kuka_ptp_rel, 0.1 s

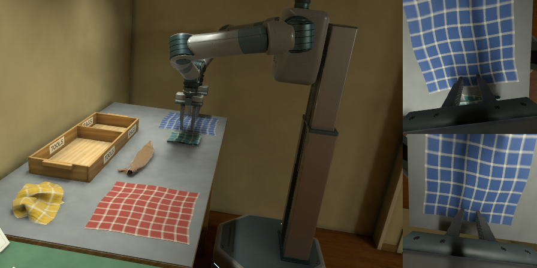R joints 76 48 -113 113 67 -64 -18, 492 -265 14, 0 0 -100, 100 0 0, 35. L joints 80 7 -116 98 74 -65 7, 490 -38 14, 0 1 -100, -100 0 0, 40. Torso joints 802. Base. Camera 253 1677 604, 9 -94 -34, -99 -13 10

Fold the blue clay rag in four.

R: GRIP(29.9)
L: PTP_REL {A1 0.01, A2 0.09, A3 0.00, A4 -0.06, A5 0.05, A6 0.03, A7 -0.15}
L: GRIP(30.1)
